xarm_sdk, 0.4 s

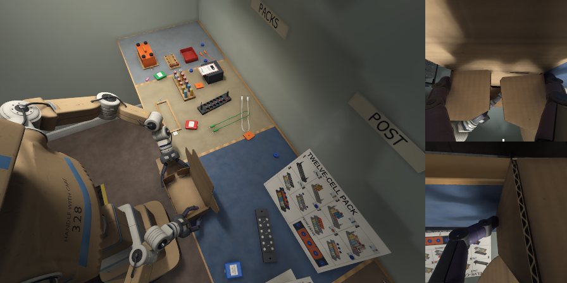R 435 -141 881, 75 13 -65, -9 99 10, 23, tips 0 -2 143, 0 38 152. L 410 72 868, -2 -79 -61, 100 1 -5, 126, tips 0 78 144, 0 -76 145. Base. Camera 382 -319 1869, 24 44 -86, 90 -43 3
right.set_servo_cartesian([434.7, -141.4, 881.5, 171.6, 49.0, 178.9])
right.set_gripper_position(155)
right.move_thumb(0.0, -2.1, 143.4)
right.move_index(0.0, 37.6, 152.1)
left.set_servo_cartesian([409.9, 72.5, 867.7, -175.6, 51.9, 94.0])
left.set_gripper_position(850)
left.move_thumb(0.0, 77.8, 144.4)
left.move_index(0.0, -76.4, 145.2)
base.move(0.0, 0.0, 0.0)

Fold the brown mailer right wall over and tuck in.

right.set_servo_cartesian([434.6, -139.7, 881.3, 171.4, 49.0, 178.5])
right.set_gripper_position(56)
right.move_thumb(0.0, 18.2, 130.2)
right.move_index(0.0, 13.2, 149.1)
left.set_servo_cartesian([409.6, 69.7, 868.0, -175.7, 52.0, 94.1])
left.set_gripper_position(815)
left.move_thumb(0.0, 70.1, 147.2)
left.move_index(0.0, -63.7, 149.5)
base.move(0.1, -0.1, 0.0)
